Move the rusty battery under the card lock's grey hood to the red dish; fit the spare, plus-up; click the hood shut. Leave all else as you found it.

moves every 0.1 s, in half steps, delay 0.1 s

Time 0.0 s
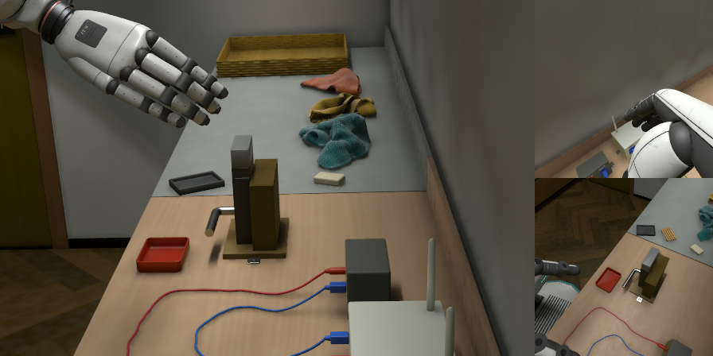C520 R469583574563569536556493417136t521485675i530648677m506649678r482650673l460647646e304553570

hold
Ri499500500m500498500
Ri497500500m500473498r500485502l500497502
Ri494500500m501437479r501441491l502469509
Ri493500499m502423446r502416458l509424494
Rm503444439r503429424l511413454
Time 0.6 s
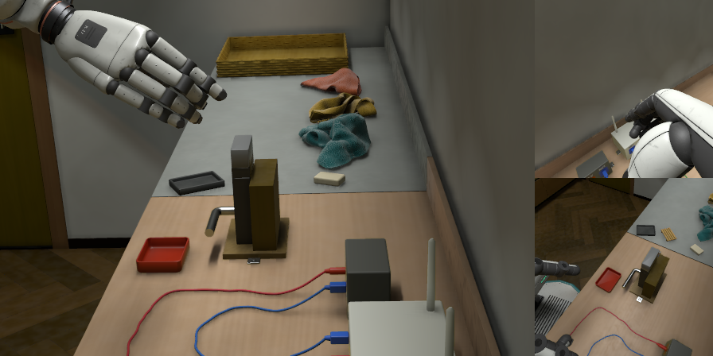C520 R469583575563569536556493417119t521485675i525648677m506601667r483608670l461627654e304553570

Rm502477456r501467433l506445432
Rm501495483r501494465l502484452
Rm500498491r501500492l499503479
Ri499501500m500500494r501501498l501501494
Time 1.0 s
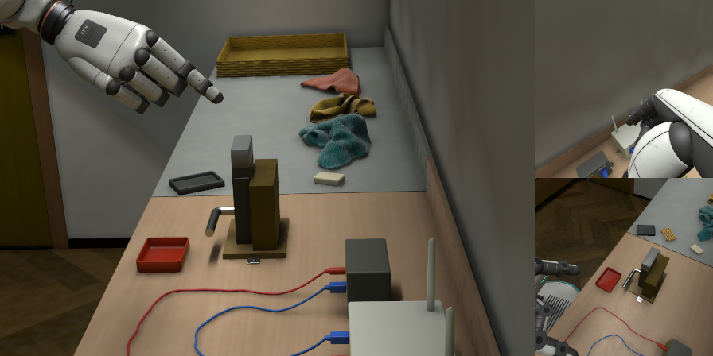C520 R469583575563569536555493417097t521484675i522643678m509562612r485557596l469554591e304553570

R502502504498498501500t500506501i499496500m500500495l501501495
R502504510496496502500t500511501i500490500
R505508524492494506500t500513501i500488500
R507514539486490508500t500513500i500489500
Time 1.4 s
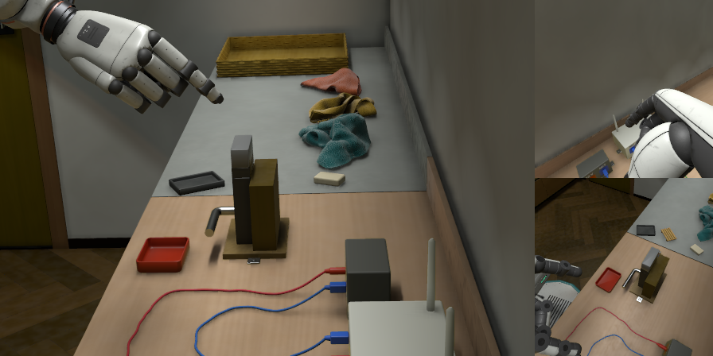C520 R469584576561570536557492418085t522493676i521635678m509562606r486557594l470555585e305553570

R510518555482484513500t500512500i500488500
R512520565478480514500t500512500i500488500
R512522569476478515500t500513500i500489500
R513524571476478515500t500512500i500488495
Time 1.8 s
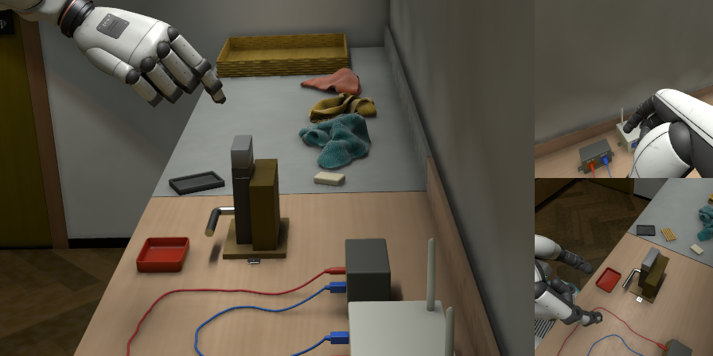C520 R471589588550581531567486427062t522508677i521620678m509562606r486557594l470555585e312551566

R513522571476478515500t500510499i500488489
R512522574477478517500t500509495i501488482
R512522574477478517500t500510487i502491483
R513524571478478514500t501509483i501497491
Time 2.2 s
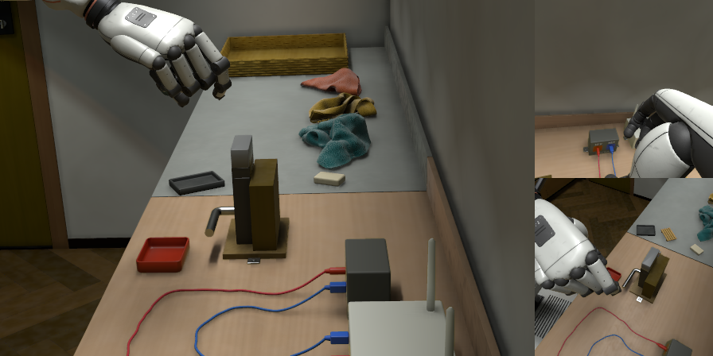C520 R473594604534591521580484442039t522522674i522603663m509562606r486557594l470555585e324548566

R513522571478480514500t500504490i501498496
R513522571476480515500t501505490
R514522573477478517500t499503499i500498499m500500499r500500499
R513524571479478516500t500509498i501493498m500500496r500500496l500501497
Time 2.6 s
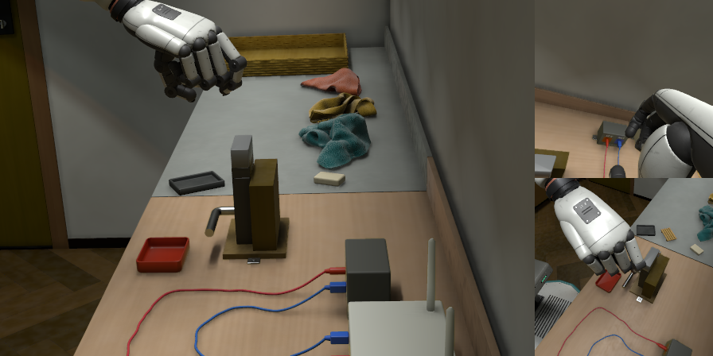C520 R475600619521598508589484458029t523531658i524600656m509562606r486557594l470555585e338546571

R513524571478478514500t500501498i500499500m501500500r500499500l501500500
R511524572476478515500t501504498i501495499m500500499r500500499l501500499
R511524572476480515500t501498497i499504501m500500502r500500502l500500502
R513526571478480514500l500500501
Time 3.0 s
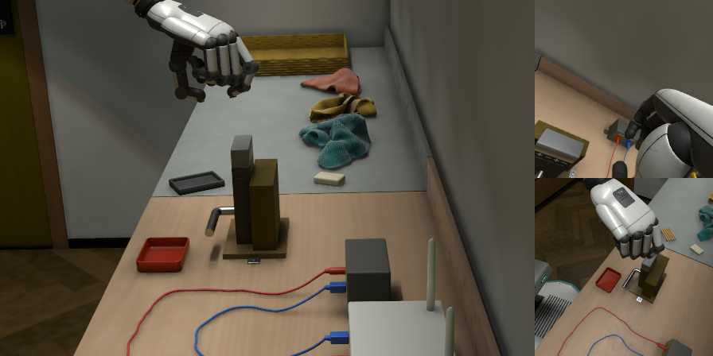C520 R477606634508599492596490475022t523535656i524596655m509562604r486557593l470556584e352547581

R511528568480480514500
R509530562480482514500t500499500m500500501
R507530554485486511500
R507532543492490506500
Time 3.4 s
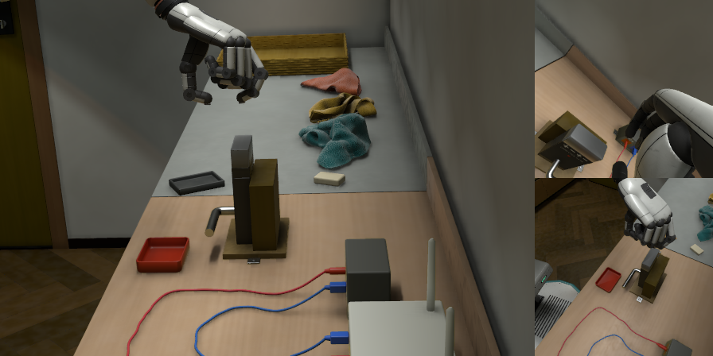C520 R479612648499597476599498490026t523534655i523600656m509562605r486557594l470555585e365552594

R505526524
R500518509500498500500
R497510499
hold
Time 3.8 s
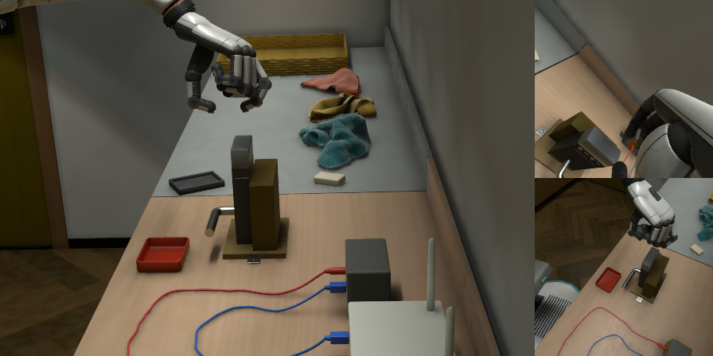C520 R480618653498596473600500493026t523534655i523600656m509562606r486557594l470555585e370556599

hold
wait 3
R497496497
R496494495
hold
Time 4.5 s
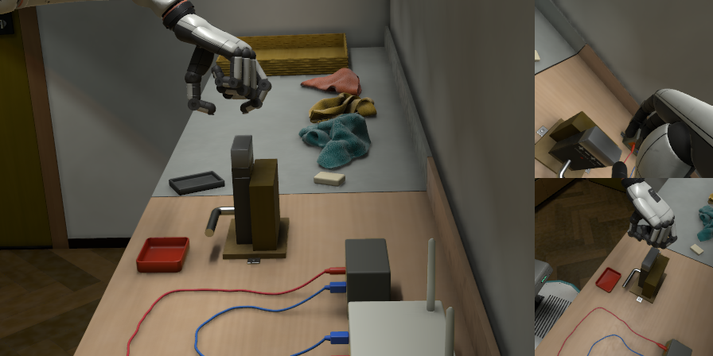C520 R480618653498596473600500493026t523533655i523600656m509562606r486557594l470555585e369555599

hold
R499498498
R499500498
R500508496498500501500
R503516492496500500500
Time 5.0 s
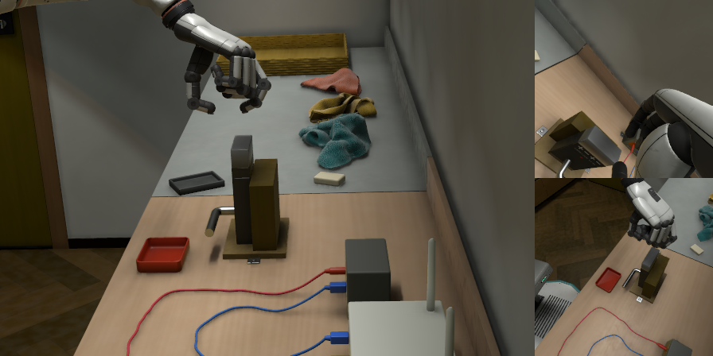C520 R480618653498596473600500493026t523533655i523600656m509562606r486557594l470555585e370555599

R509526487489500501500
R514530483481502502500
R519532480477502504500
R519530480479500503500
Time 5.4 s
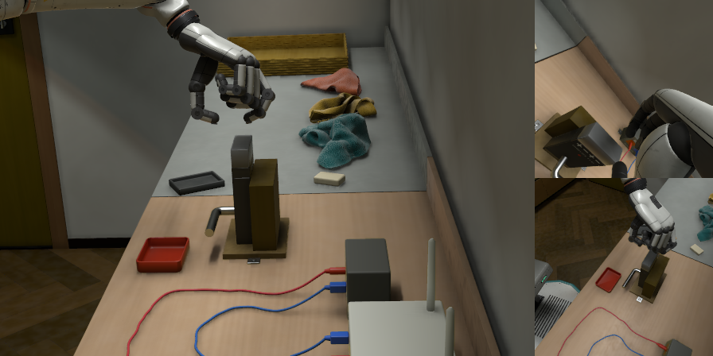C520 R482623650497594466600500493026t523533655i523600656m509562606r486557594l470555585e372557601

R516534482483500501500
R509536487487500500500
R503538492491500500500
R498536496
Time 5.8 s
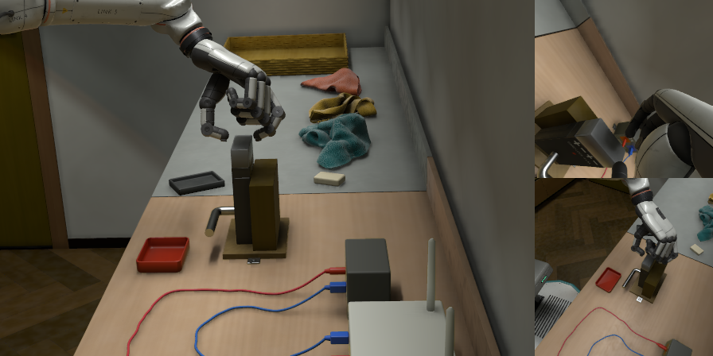C520 R486630646495589454600501492026t523534655i523600656m509562606r486557594l470555585e377562606

R497526499
R499516498
R498506496
hold
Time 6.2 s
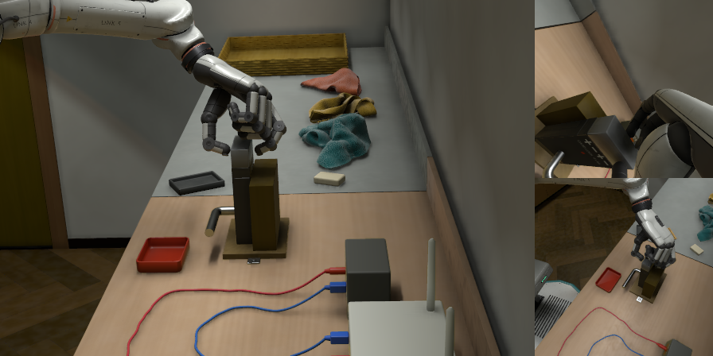C520 R486637646495588452600501492026t523534655i523600656m509562606r486557594l470555585e378563607

hold
Rt501505500i500497500
Rt501507500i501495501
Ri501495500
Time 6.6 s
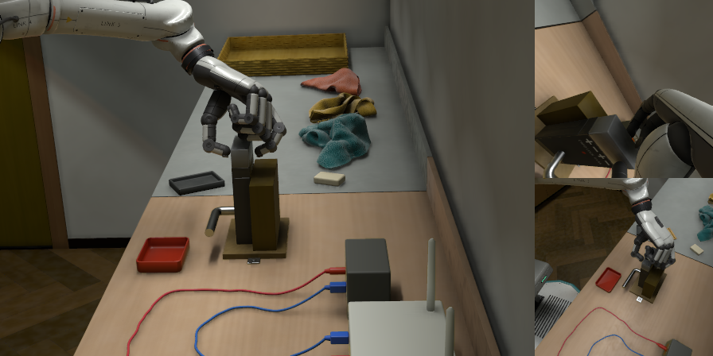C520 R486637646495588452600501492025t523534655i523600656m509562606r486557594l470555585e378562607

Rt500498500i501495500
Ri501495500
Ri500495500
Ri500495500
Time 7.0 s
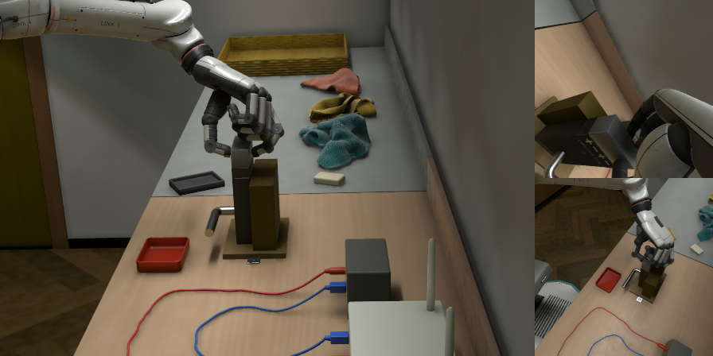C520 R486637646495588452600501492020t524536655i525593657m509562606r486557594l470555585e378562607

Ri500495500
Rt500502500i500499500
Rt501508498i501495497m500500498r500500498l500500498
Rt501516495i502488493m500500495r500500496l501500496
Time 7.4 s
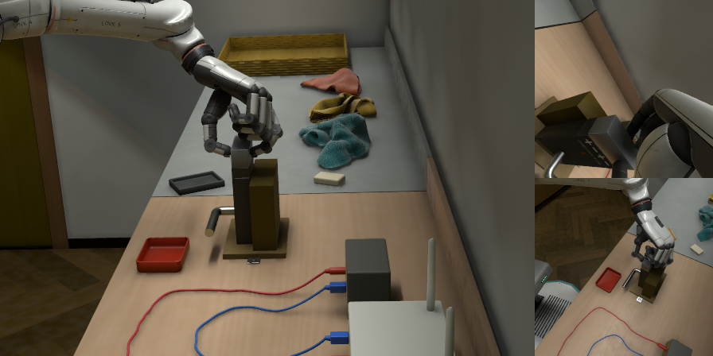C520 R486637646495588452600501492018t524536655i525590657m509562605r486557594l470555585e378562607

Rt502523491i504480489r500500496
Rt502523491i504479489m500500495r500500496l501501496
Ri504478489m500500496r500500496l501501496
Rt502523491m500500496r500500496
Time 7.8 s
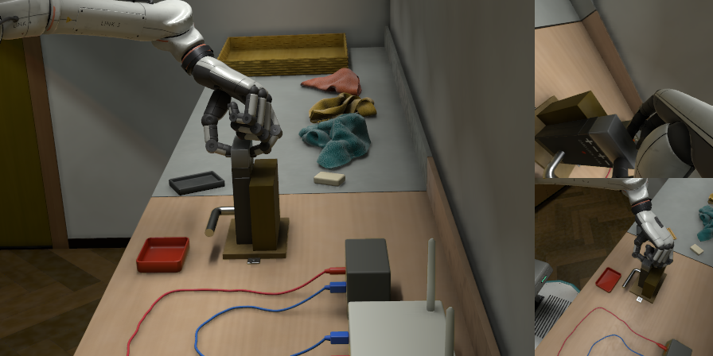C520 R486637646495588452600501492015t524540654i525589656m509562599r486557589l470556580e378562607

Rm500500496r500501496l501501497
Rm500500496r500501496l500501497
R499494498m500500496r500501496l500501497
R499486498m500500496r499501496l500501497
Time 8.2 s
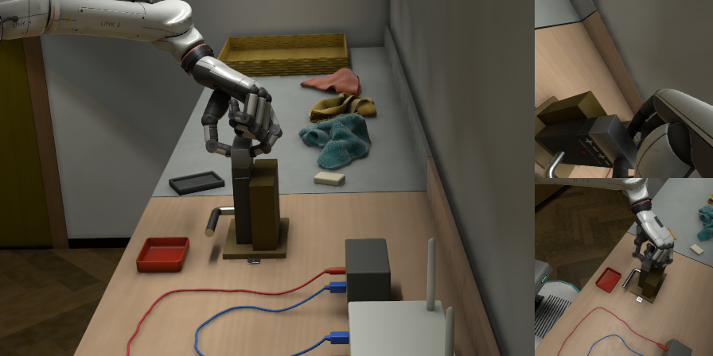C520 R486637646496588452600501492014t524540655i525589656m509562594r486558584l470558576e378562607

R499474498
R498462496m500501497r499502498l500501498
R497458497
R492458502
